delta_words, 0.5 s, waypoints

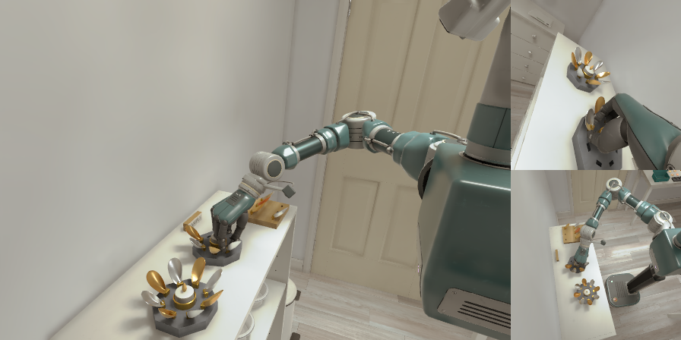R -44 452 641, -12 99 -6, -73 -13 -67, 2, tips 16 34 124, 17 57 126, 7 45 63, -10 43 56, -22 42 51. Camera 490, 2 36 93, 100 -6 0

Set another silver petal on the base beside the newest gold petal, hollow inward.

R down 1 open 5t500497500i500503500m500500500r500500500l501499500
